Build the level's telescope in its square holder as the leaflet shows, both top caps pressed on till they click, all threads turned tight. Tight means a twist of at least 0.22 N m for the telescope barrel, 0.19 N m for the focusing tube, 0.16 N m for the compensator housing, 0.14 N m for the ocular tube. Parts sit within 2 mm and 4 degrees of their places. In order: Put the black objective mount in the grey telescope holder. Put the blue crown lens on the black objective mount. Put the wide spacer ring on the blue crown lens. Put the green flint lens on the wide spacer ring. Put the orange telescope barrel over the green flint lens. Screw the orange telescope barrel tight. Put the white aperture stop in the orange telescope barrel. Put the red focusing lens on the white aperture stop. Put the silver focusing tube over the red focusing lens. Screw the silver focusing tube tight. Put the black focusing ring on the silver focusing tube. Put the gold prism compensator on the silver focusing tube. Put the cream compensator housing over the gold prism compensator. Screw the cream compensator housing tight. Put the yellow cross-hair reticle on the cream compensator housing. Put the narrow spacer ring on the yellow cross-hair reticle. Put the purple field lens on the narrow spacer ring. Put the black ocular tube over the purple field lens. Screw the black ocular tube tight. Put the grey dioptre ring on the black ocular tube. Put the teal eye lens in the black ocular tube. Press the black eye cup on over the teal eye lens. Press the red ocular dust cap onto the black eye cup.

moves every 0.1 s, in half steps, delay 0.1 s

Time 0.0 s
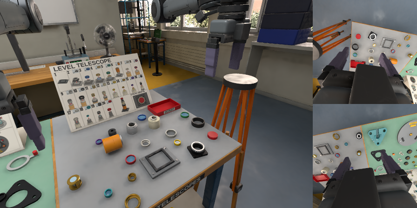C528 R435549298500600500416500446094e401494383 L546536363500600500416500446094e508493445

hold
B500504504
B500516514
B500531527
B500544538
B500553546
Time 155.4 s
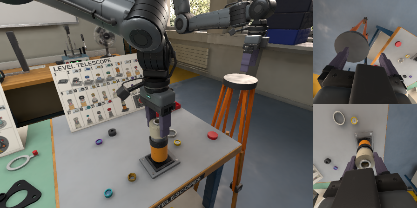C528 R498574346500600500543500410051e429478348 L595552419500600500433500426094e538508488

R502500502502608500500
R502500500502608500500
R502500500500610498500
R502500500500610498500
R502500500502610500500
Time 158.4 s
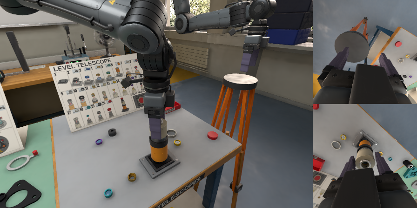C528 R498574346500600501501501400061e429480350 L595552419500600500433500426094e538508488

R500500500500394498500
R498498500498394500500
R500498500498394500500
R502500500500396500500e509478483
R500500500500394500500
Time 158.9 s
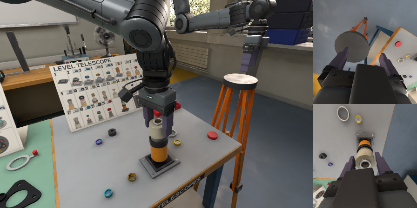C528 R498574346500600500579500439061e429476347 L595552419500600500433500426094e538508488

R500500500500394500500
R500500500500394498500
R500500500500396498500
R500500500500396500500
R500500500500394500500
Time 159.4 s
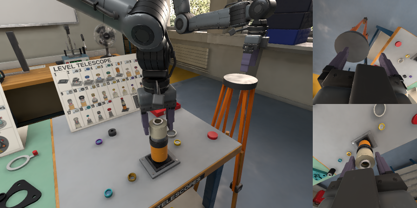C528 R498574346501600500594499534061e431471343 L595552419500600500433500426094e538508488

R500500500500394500500
R498500500500394500500
R500500500500394498500
R500500500500396498500
R500500500500422500500
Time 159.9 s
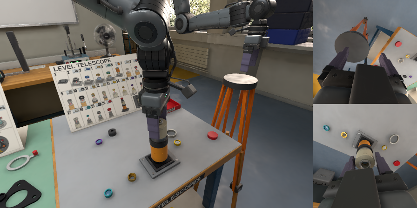C528 R498574346501600501512499599061e434466340 L595552419500600500433500426094e538508488

R502498500500466500500
R500500500
R500500500500500500480
R500500500
hold
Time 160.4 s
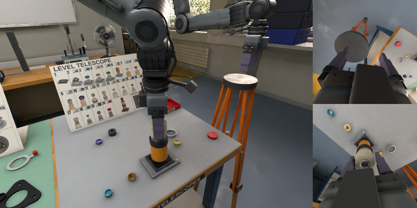C528 R498574346500600501496499600060e435466339 L595552419500600500433500426094e538508488

hold
hold
R500502500500510500500
R500504500500526500500
R500504500500554500500
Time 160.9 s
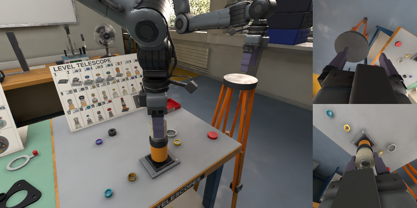C528 R498574346500600501506499600051e435466339 L595552419500600500433500426094e538508488

R500504500500584500500
R498504500500600500500
R498504500500604500500e494514508
R500504502500606502500
R500504502500606502500
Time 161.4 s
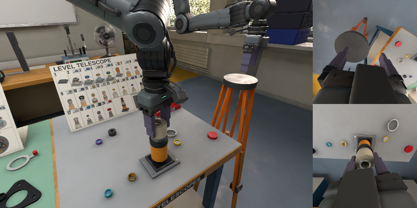C528 R498574346501600500581499558051e433470342 L595552419500600500433500426094e538509488

R500504502500604500500
R500504502500606500500
R500504502502606500500
R500504502502606500500
R500504502502606502500
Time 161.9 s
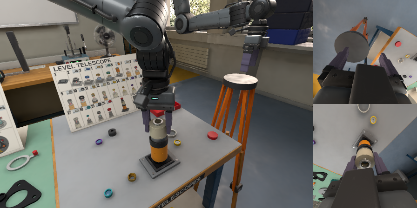C528 R498574346501600500593499464051e430474345 L595552419500600500433500426094e538509488

R500504502502604502500
R500504502502604500500
R500504502502606500500
R502504502502606502500
R502504502502606502500
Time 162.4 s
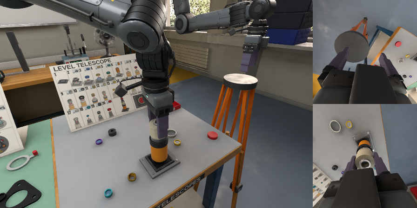C528 R498574346500600500522500402051e429480349 L595552419500600500433500426094e538509488

R500504504502606500500
R500504504500606500500
R502504502502604500500e497514514
R502504502502604498500
R502504502502606498500
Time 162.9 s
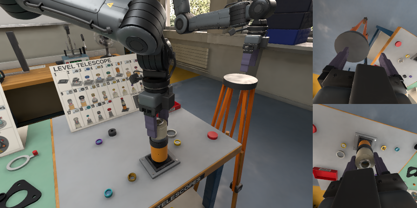C528 R498574346500600500431500428051e428484353 L595552419500600500433500426094e538508488

R502504502502606498500
R502504502502594498500
R502504500502578498500
R502504500502552498500
R500502500500524500500
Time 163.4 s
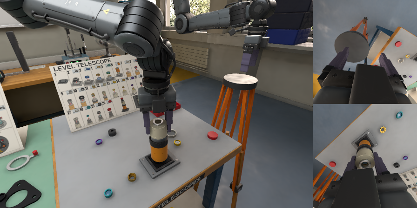C528 R498574346500600501400500493051e427488357 L595552419500600500433500426094e538508488

hold
hold
R500502502500506500511
hold
hold
hold
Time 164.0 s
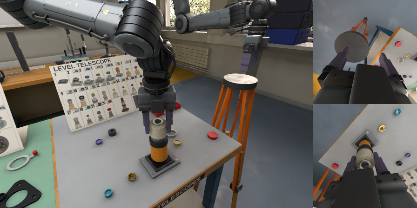C528 R498574346500600500400500496062e427489358 L595552419500600500433500426094e538508488

R500498500
R500482498
R502464500e497480480
R506440504e501460460
R511424511500498500494e509444446
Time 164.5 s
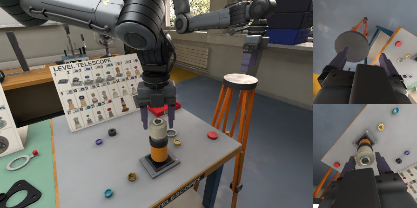C528 R498569346500600500400500498062e427487356 L595552419500600500433500426094e538508488

R521434523500490500500e521442447
R530458536502480500485e535452458
R537484546502472500500e546470473
R541504551500466500479e555484485
R541522551500464500500e557490492
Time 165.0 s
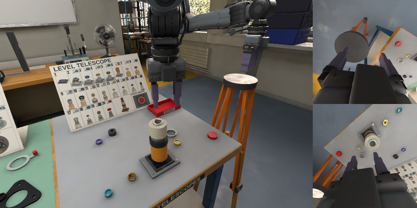C528 R507557357501600500403501477041e437474344 L595552419500600500433500426094e538508488

R537536542500464500500e552504503
R530550534500466500500e539518513
R522564529500468500500
R517580521500478500500
R513592515500488500500
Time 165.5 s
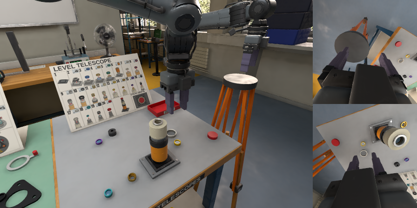C528 R515573366500600500413500450041e448478348 L595552419500600500433500426094e538509488

R505598508
R502596504
R498584500
R500566500
R500544500
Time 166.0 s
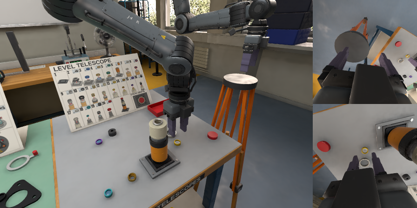C528 R516597367500600500414500448041e453487356 L595552419500600500433500426094e538509488

R500526500
hold
hold
hold
hold
R500510500
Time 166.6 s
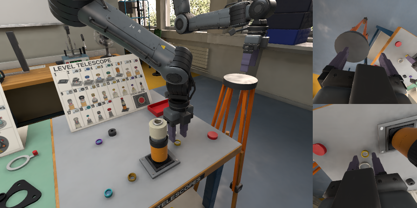C528 R516600367500600500414500448041e454488357 L595552419500600500433500426094e538509488

R500520500
R500526500
R500526500
R500520500
R498514500
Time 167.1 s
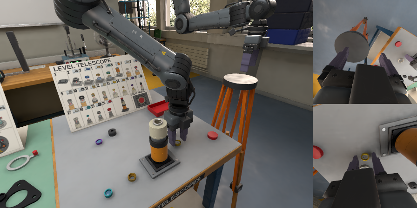C528 R516606367500600500414500448041e456490360 L595552419500600500433500426094e538509488

R500506500
hold
R500500500500500500480
R500500500
hold
hold
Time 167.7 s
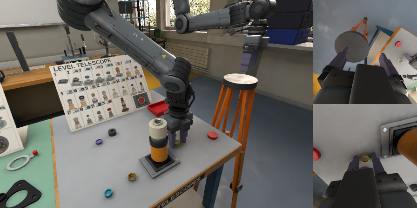C528 R516607367500600500414500448041e456491361 L595552419500600500433500426094e538509488

hold
hold
hold
hold
R500484500500498500500
R500462500500494500500
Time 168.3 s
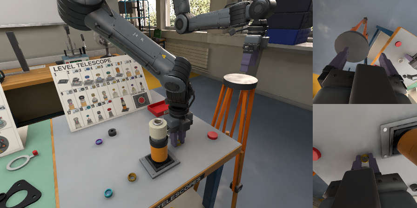C528 R516606367500600500415500448025e456490360 L595552419500600500433500426094e538509488

R500434498500482500500
R500412498500472500500e479462457
R500398496500466500500e483454455
R496394496500464502500e485454457
R493394492500462502500e485454459
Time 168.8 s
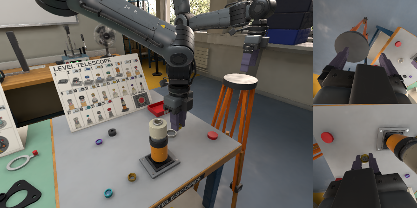C528 R515582366501600500431500428025e450480349 L595552419500600500433500426094e538508488

R485396483500462502500e480452461
R472408466502462502500e468448462
R461426451502464502500e460440461
R450454441500466502500e454438465
R444478434500468500500e448450475
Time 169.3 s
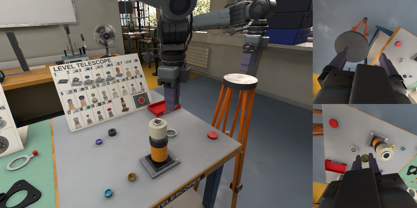C528 R507560356500600500460500409025e440465339 L595552419500600500433500426094e538508488

R450494443502474500500
R461502455500480500500
R480506473
R491510489500496500500
hold
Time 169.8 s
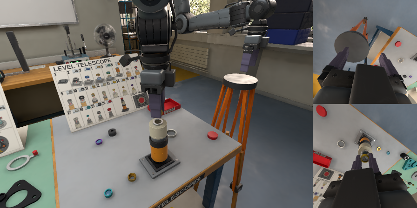C528 R498560346500600500474500403025e432460337 L595552419500600500433500426094e538508488

R498502498
R500500498
hold
hold
hold
R500510500
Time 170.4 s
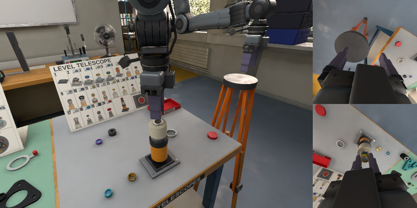C528 R498560346500600500474500403025e432461337 L595552419500600500433500426094e538508488

R500520502
R500522502
R500518500
R500512500
R500508500
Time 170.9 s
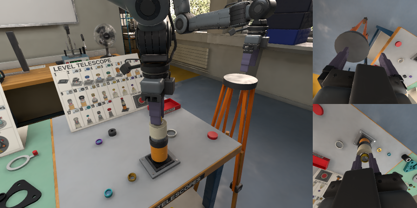C528 R498565346500600500474500403025e432463338 L595552419500600500433500426094e538508488

hold
R500502500
hold
hold
R500502500500500502511
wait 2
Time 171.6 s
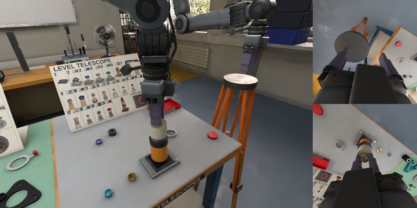C528 R498565346499600500474500403025e433463338 L595552419500600500433500426094e538508488

hold
hold
hold
R498490500
R496476498
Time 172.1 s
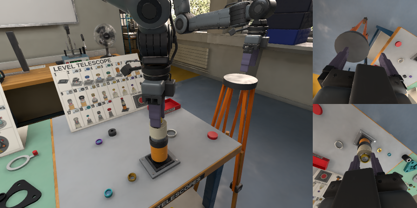C528 R498566346499600500474500403036e433463338 L595552419500600500433500426094e538509488

R483466487500494498500
R460466471500484498500
R439478456500476500503
R431498452500474502500
R437528456500472500504
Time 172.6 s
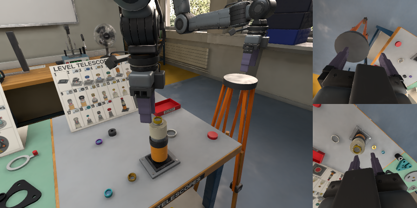C528 R488558338500600500487500401036e421456337 L595552419500600500433500426094e538508488

R448558463500472500500
R464582474500472500505e502516506
R479596485500470500500
R489600491500468500500
R496602498500470500500
